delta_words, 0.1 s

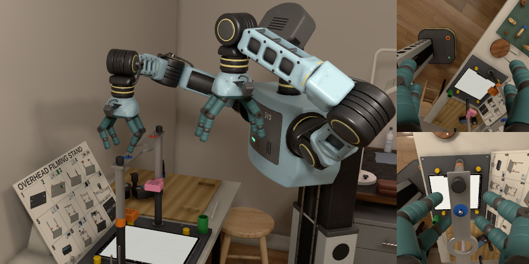R -191 421 1234, -3 100 1, -96 -3 29, 49, tips 18 -32 131, 19 33 131, -19 24 130, -19 -24 130. L 81 308 1013, 0 100 0, -96 0 -29, 112, tips 19 66 131, 19 -66 131, -19 -66 131, -19 66 131. Base. Camera 820, 1 29 96, 100 -4 0

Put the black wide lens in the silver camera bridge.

R left 24 up 13 away 46 cw 4 open 15t500492501i500507500m500514501r500484501 L right 0 tipaway 0 B500500500
